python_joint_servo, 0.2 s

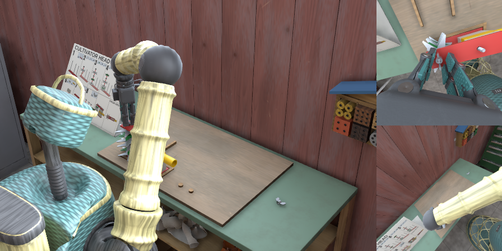R joints 151 -5 52 96 -22 -64 98, 573 234 182, -1 0 -100, -61 -79 0, 26. Torso joints 471. Camera -588 -949 1194, 67 52 -54, 60 -80 -3
arm.servo_j([2.634, -0.094, 0.913, 1.671, -0.376, -1.110, 1.705])
arm.gripper.move(0.026)
torso.move(0.471)

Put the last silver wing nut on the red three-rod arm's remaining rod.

arm.servo_j([2.648, -0.066, 0.924, 1.655, -0.377, -1.157, 1.652])
arm.gripper.move(0.029)
